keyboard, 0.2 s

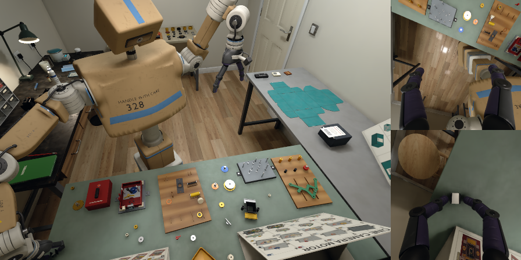R -575 866 169, -10 98 14, 81 0 59, 29, tips 0 -23 146, 0 23 146. L 135 410 673, 0 100 0, -81 0 -58, 126, tips 0 75 146, 0 -74 147. Base. Camera 888, -1 71 70, 100 1 0

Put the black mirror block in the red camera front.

R> x9 thumb 0 5 0 index 0 -5 0
